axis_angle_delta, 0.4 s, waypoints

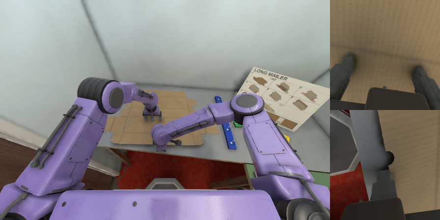R 352 17 26, 10 0 -99, 99 -2 10, 0. L 551 85 14, 0 0 -100, -3 -100 0, 94. Base. Head 0 53. Camera 121 0 686, 61 0 -79, 0 -100 0

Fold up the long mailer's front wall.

right position: 2.0 -0.1 3.3; rotation: -0.07 -0.99 -0.11 0.2
left position: -0.1 0.0 -0.9; rotation: 0.00 0.92 -0.40 0.4; gripper: 9.4
